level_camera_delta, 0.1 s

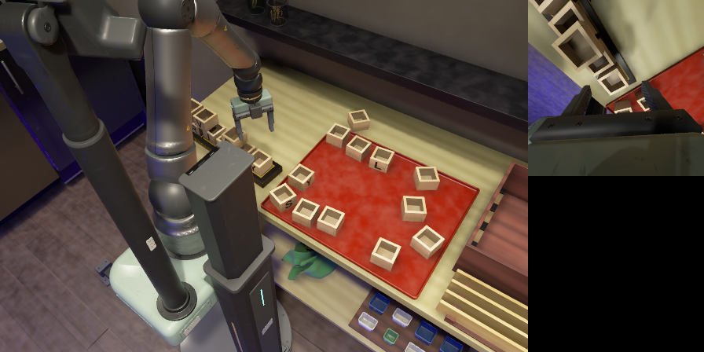R -85 868 908, 3 99 -10, 95 0 33, 84. Base. Camera 1795, -5 76 64, 100 7 0

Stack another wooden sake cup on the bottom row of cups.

R524504489496518499500 B500500500
